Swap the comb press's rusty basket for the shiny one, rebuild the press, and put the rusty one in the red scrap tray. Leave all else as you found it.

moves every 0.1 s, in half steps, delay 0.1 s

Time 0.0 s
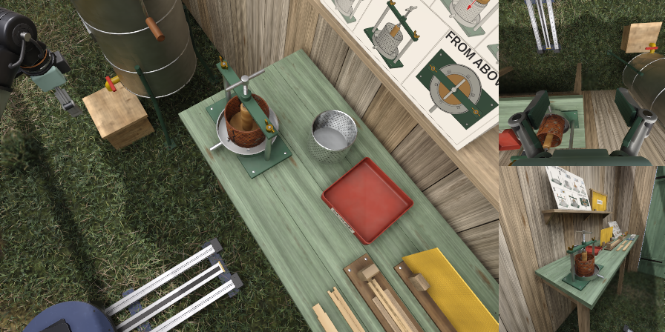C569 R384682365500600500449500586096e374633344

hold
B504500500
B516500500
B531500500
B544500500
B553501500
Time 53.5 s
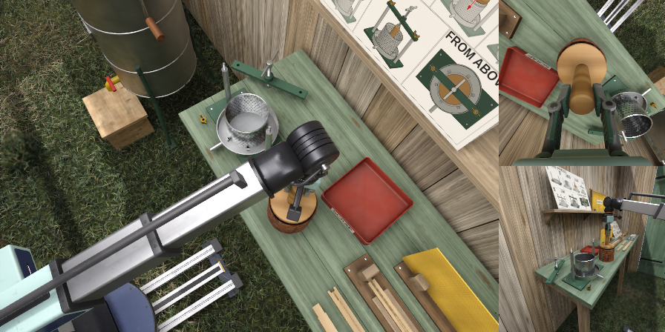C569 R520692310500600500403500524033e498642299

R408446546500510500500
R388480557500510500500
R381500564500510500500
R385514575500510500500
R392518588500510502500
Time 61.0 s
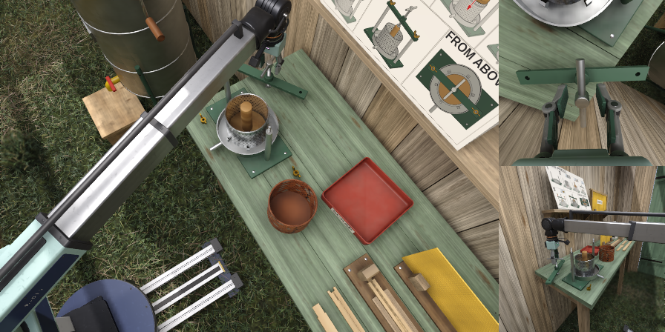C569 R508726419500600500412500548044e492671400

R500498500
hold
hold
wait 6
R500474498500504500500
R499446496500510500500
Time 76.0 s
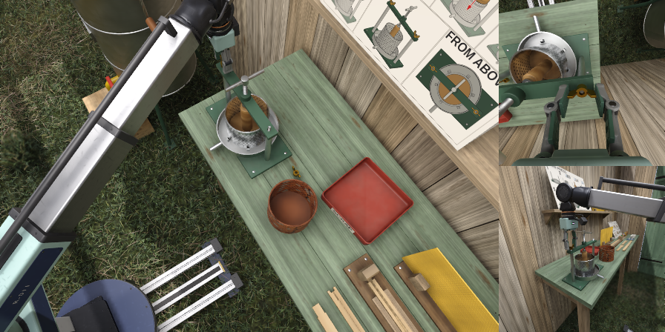C569 R475695400500600500465500594040e461644380

R500502500500550500500
hold
hold
hold
R500500500500492500500
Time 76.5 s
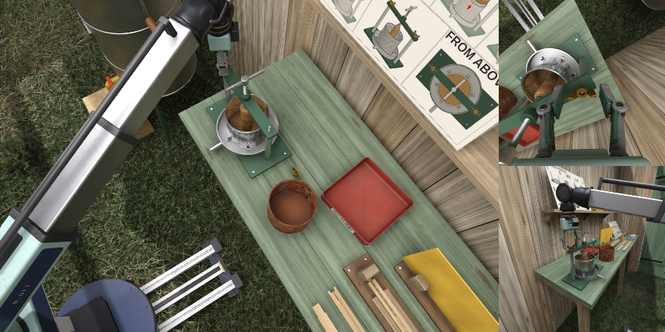C569 R475695400500600500496500600054e461644380

R500500500500452500500
R500500500500408500500
R500500500500376500500
R500500500500364500500
R500498500500362500500
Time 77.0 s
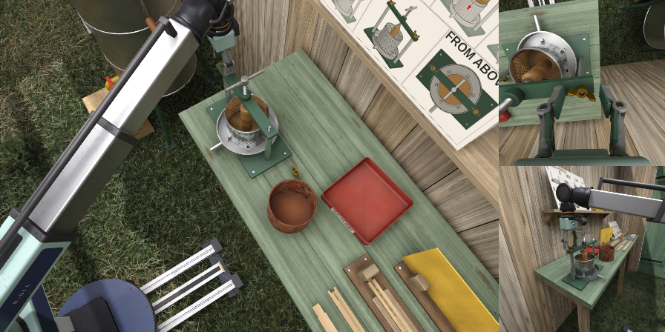C569 R475695400500600500446500584054e461644380

R500498500500368500500
R500500500500406500500
R500500500500450500500
hold
hold
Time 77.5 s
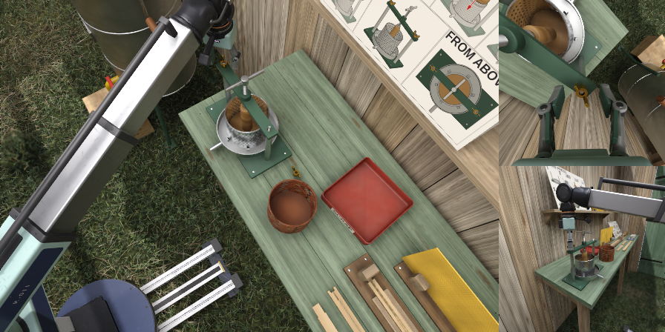C569 R475695400500600500404500528054e461644380

hold
hold
R477500480
R452500465500498500500
R427500464
R421500486
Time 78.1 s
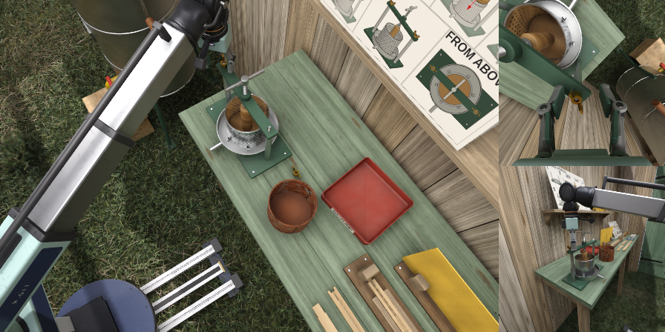C569 R471695397500600500404500527054e458644378

R436500529
R460500566
R500500587498498500500
R540502584
R566500551
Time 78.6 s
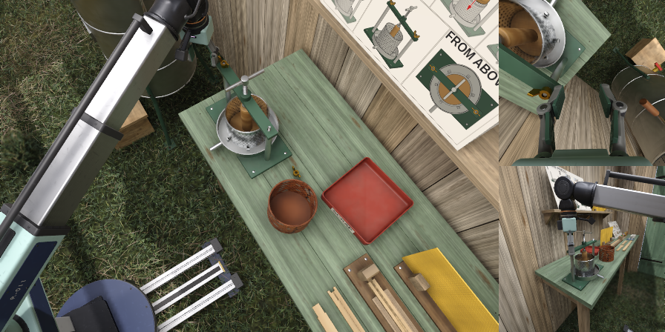C569 R462695405500600500404500526054e448644383

R578500508
R563500457502498500500
R537502421
R490502409
R456500417500498500500
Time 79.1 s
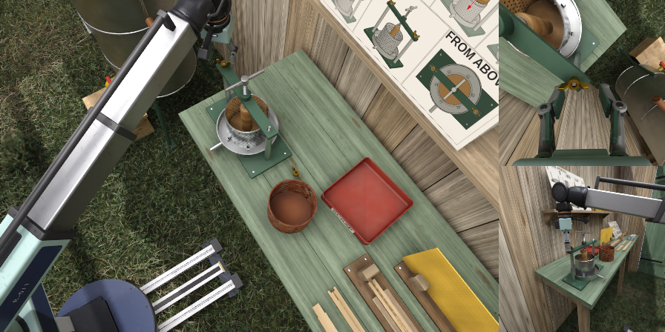C569 R474695402500600500403500525054e460644384

R431500457
R422500502
R440500550
R471500582
R516500590500498500500
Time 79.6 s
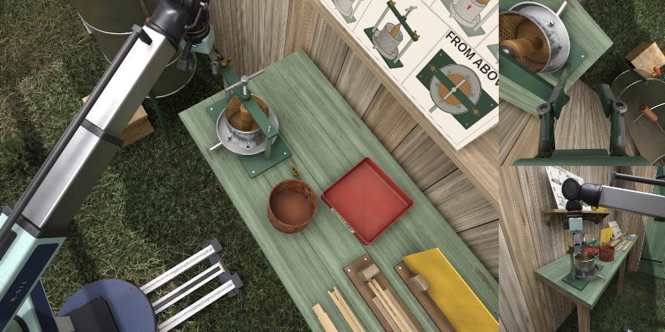C569 R461695399500600500403500524054e449644377

R551502576
R571502533
R575502487500498500500
R553500443
R522500415
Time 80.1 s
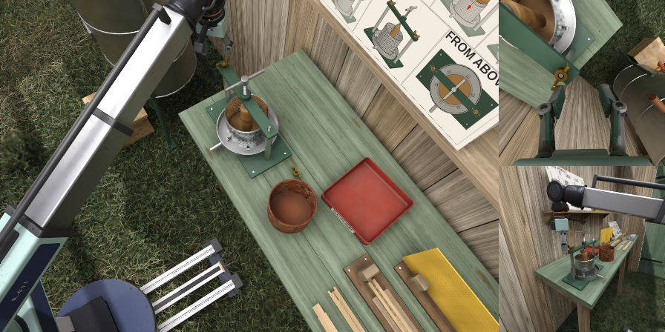C569 R472696408500600500403500523054e457644389

R476500410500498500500
R444500427
R425500474
R427500521
R452500564500498500500
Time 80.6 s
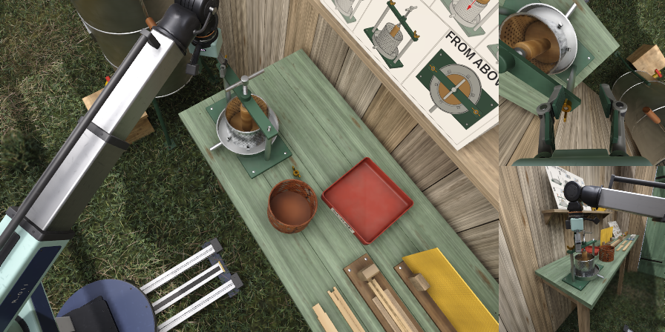C569 R465696395500600500402500522054e453645374

R486500589
R529502587
R560502564
R574500516500498500500
R570500470
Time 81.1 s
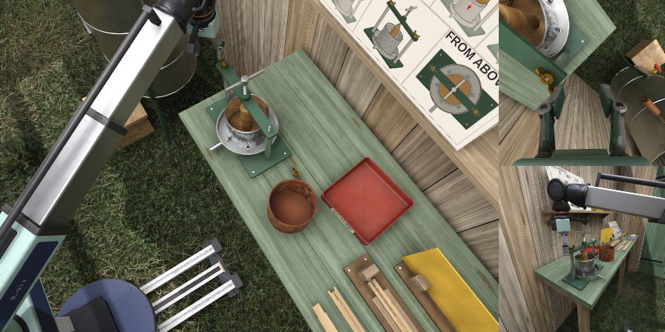C569 R467696409500600500402500521054e452644388

R543500431
R507502408
R464500416500498500500
R435500441
R424500494
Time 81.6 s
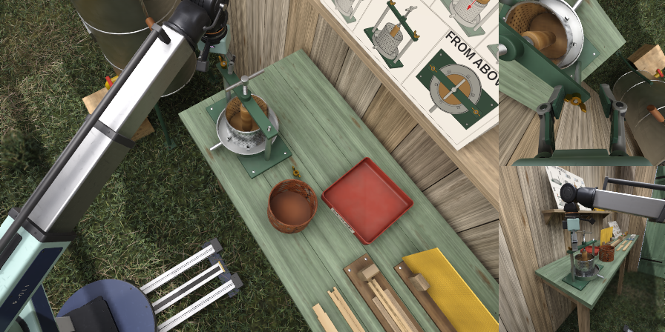C569 R471696395500600500402500520054e458645377

R432500538
R464500575
R502500592500498500500
R541502579
R566502551
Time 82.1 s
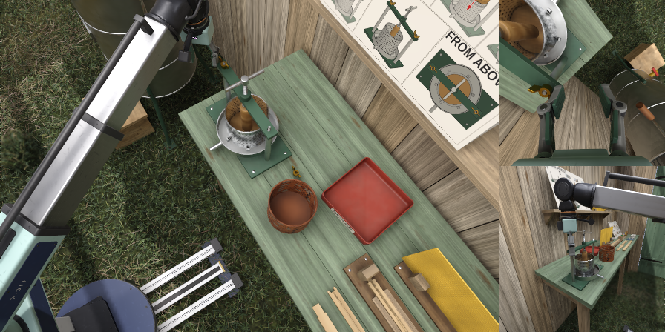C569 R462696406500600500402500520054e448645383

R569502498
R560500462
R543500455
R528500470
R516500489
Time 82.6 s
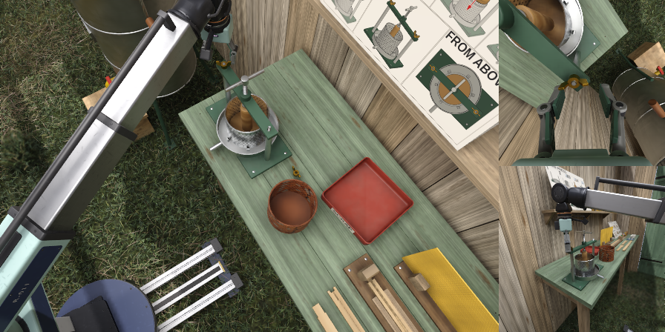C569 R474696404500600500402500519054e460645385

hold
hold
R500500500
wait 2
R500500490500502500500
R498500479500506500500
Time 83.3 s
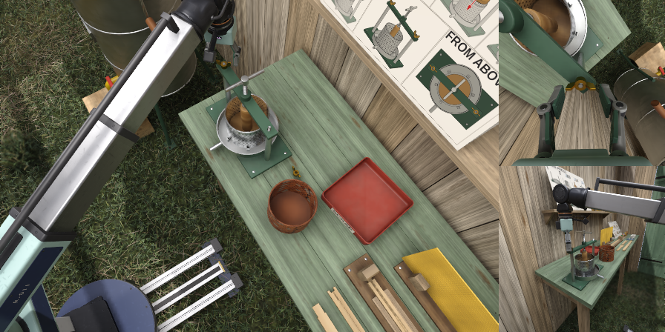C569 R476696403500600500402500519054e461645384

R498500477
R499500486
hold
hold
R500500500500500500477
hold
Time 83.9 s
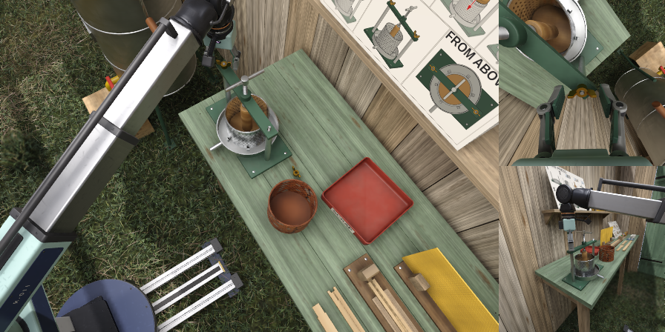C569 R476696400500600500402500522054e461645380

hold
hold
hold
hold
R500500500500514500500
R500500500500542500500
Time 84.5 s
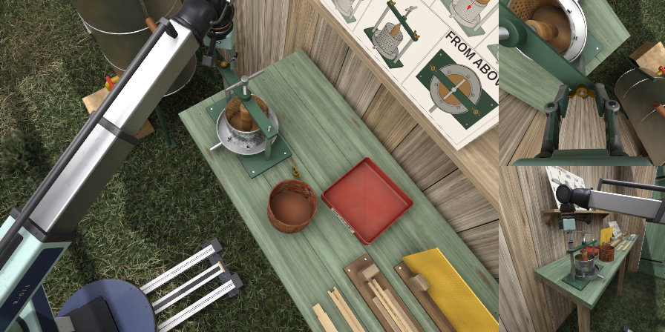C569 R476696400500600500402500522040e461645380

R500500500500566500500
R500500500500578500500
R500500500500578500500
R500500500500572500500
R500500500500566500500
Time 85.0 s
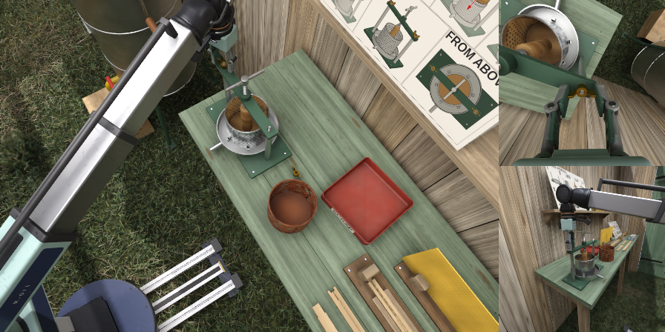C569 R476696400500600500420500560040e461645380

R500500500500560500500
R500500500500548500500
hold
hold
hold
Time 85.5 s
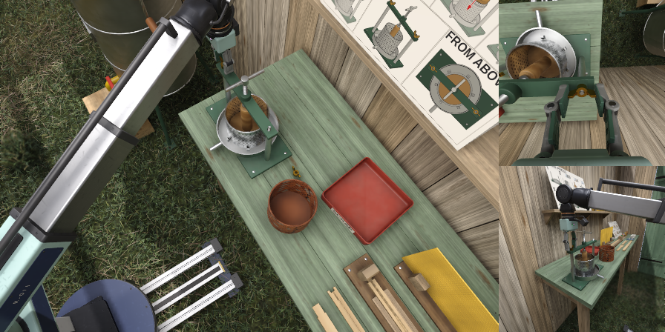C569 R476696400500600500449500586040e461645380

hold
R500500500500502500514
hold
hold
hold
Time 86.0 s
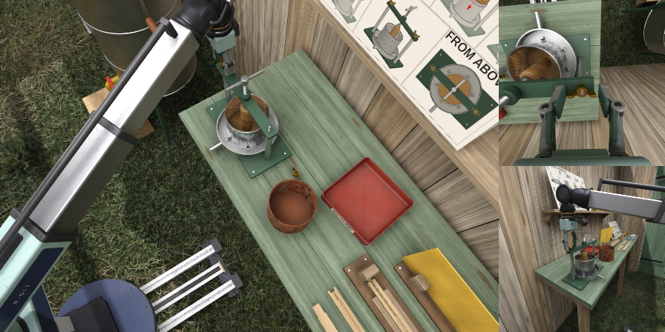C569 R476696400500600500451500587054e461645380

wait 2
R500476500
R502450498
R518418493
R537402486
R569406478
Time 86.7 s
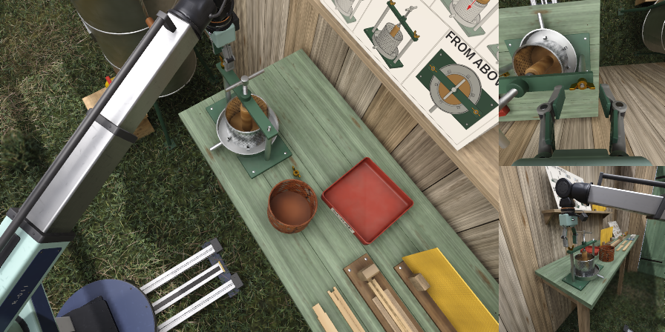C569 R476689400500600500451500587054e462638380

R595420471
R613446462500498500500
R620468455
R618496444
R612520433
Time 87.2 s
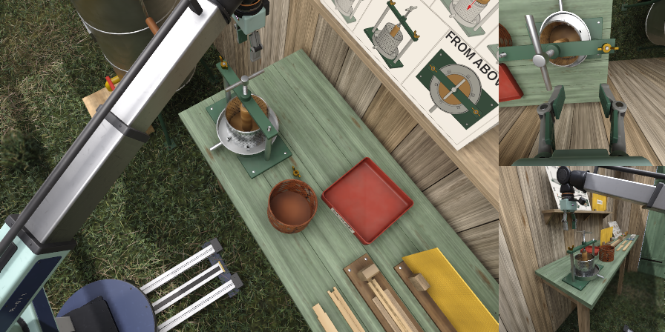C569 R495674393500600500450500587054e480624375

R599544423500498500500
R584560416
R569576413
R557588413
R546596413
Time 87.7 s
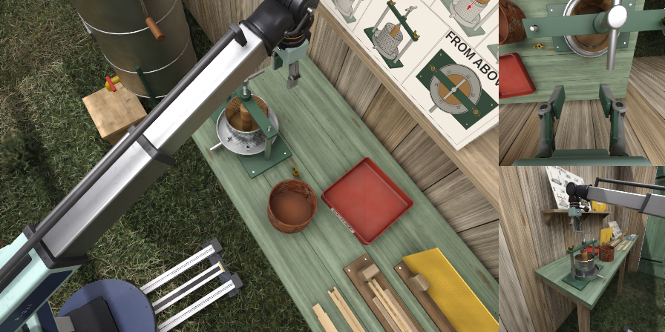C569 R516682377500600500449499586054e498632361

R538598413498498500500
R530602414
R523604417
R517608416
R515608419500498498500
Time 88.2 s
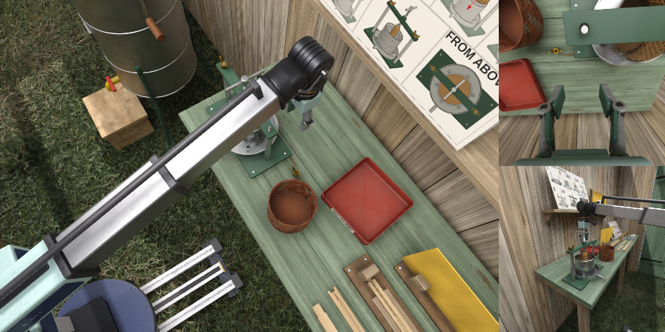C569 R524704359499600500449500586054e505652344

R510610421
R509614426
R507612440
R504608456
R502588476
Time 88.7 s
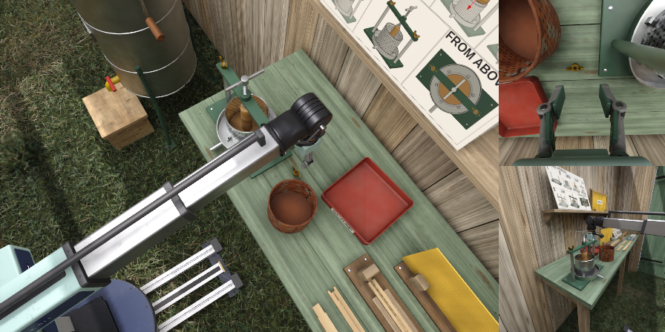C569 R527728342500600500448500585054e506673329

R500564488
R501536496
hold
R500504500
hold
